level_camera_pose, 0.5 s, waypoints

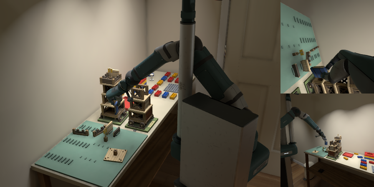R -155 727 1370, 5 89 45, -99 -2 15, 0, tips 16 35 124, 16 55 126, 6 45 63. Base. Camera 931, -1 44 90, 100 3 0
R461682592505589545401498515000t500500500i500500500m500500500 B500500500

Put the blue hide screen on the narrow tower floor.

R481653606511589544404498528000t501509497i502491497
